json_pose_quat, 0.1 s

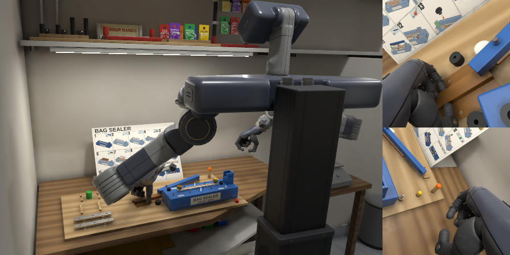R 543 -199 179, 0 0 -100, 71 71 0, 10, tips 17 30 107, 18 65 108, 7 44 74, -10 40 66, -22 39 60. L 494 293 10, 0 0 -100, -96 -28 0, 11, tips 17 -27 106, 18 -62 108, 6 -43 74, -10 -40 66, -21 -39 59. Base. Camera -736 491 657, 92 -30 -25, -30 -95 3
{"right": {"position": [0.543, -0.199, 0.179], "rotation": [0.001, 0.383, 0.924, 0.001], "gripper": 0.010, "thumb": [0.017, 0.030, 0.107], "index": [0.018, 0.065, 0.108], "middle": [0.007, 0.044, 0.074], "ring": [-0.010, 0.040, 0.066], "little": [-0.022, 0.039, 0.060]}, "left": {"position": [0.494, 0.293, 0.010], "rotation": [0.000, -0.800, 0.601, 0.000], "gripper": 0.011, "thumb": [0.017, -0.027, 0.106], "index": [0.018, -0.062, 0.108], "middle": [0.006, -0.043, 0.074], "ring": [-0.010, -0.040, 0.066], "little": [-0.021, -0.039, 0.059]}, "base": [0.000, 0.000, 0.000]}

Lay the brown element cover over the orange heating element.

{"right": {"thumb": [0.017, 0.029, 0.107], "index": [0.017, 0.064, 0.108], "middle": [0.006, 0.044, 0.074], "ring": [-0.010, 0.040, 0.065], "little": [-0.021, 0.039, 0.060]}, "left": {"position": [0.494, 0.294, 0.010], "gripper": 0.000, "thumb": [0.018, -0.038, 0.102], "index": [0.019, -0.054, 0.103], "middle": [0.006, -0.043, 0.072], "ring": [-0.010, -0.040, 0.064], "little": [-0.021, -0.039, 0.057]}}
